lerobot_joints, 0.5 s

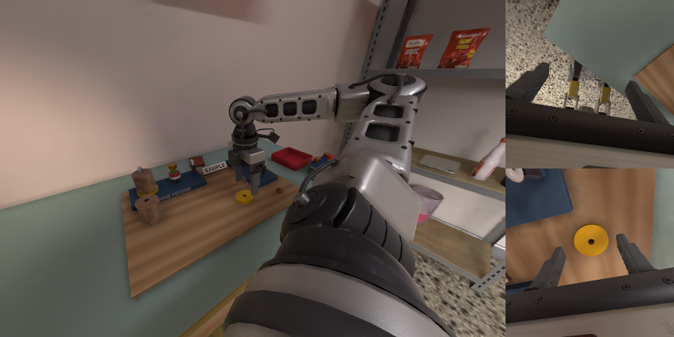R joints 40 114 -39 121 -73 83 -47, 274 -447 59, 0 0 -100, -88 48 0, 74. L joints 146 15 -122 72 -36 98 -135, 429 91 287, 0 0 -100, 0 -100 0, 110. Torso joints 248. Base. Head -65 30. Camera 79 -82 347, 37 -78 -50, -90 -43 0
{"right_j1.pos": 39.7, "right_j2.pos": 114.1, "right_j3.pos": -39.5, "right_j4.pos": 120.6, "right_j5.pos": -72.6, "right_j6.pos": 83.2, "right_j7.pos": -47.1, "right_grip.pos": 67, "left_j1.pos": 146.4, "left_j2.pos": 15.0, "left_j3.pos": -122.0, "left_j4.pos": 72.2, "left_j5.pos": -36.2, "left_j6.pos": 98.0, "left_j7.pos": -135.0, "left_grip.pos": 100, "t1.pos": 248.4, "forward.pos": 0.0, "left.pos": 0.0, "turn_left.pos": 0.0, "pan.pos": -64.6, "tilt.pos": 29.7}

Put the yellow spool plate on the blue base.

{"right_j1.pos": 38.9, "right_j2.pos": 113.4, "right_j3.pos": -41.3, "right_j4.pos": 122.2, "right_j5.pos": -74.3, "right_j6.pos": 80.6, "right_j7.pos": -45.4, "right_grip.pos": 67, "left_j1.pos": 146.4, "left_j2.pos": 15.0, "left_j3.pos": -122.0, "left_j4.pos": 72.2, "left_j5.pos": -36.2, "left_j6.pos": 98.0, "left_j7.pos": -135.0, "left_grip.pos": 100, "t1.pos": 248.4, "forward.pos": 0.0, "left.pos": 0.0, "turn_left.pos": 0.0, "pan.pos": -64.6, "tilt.pos": 29.7}
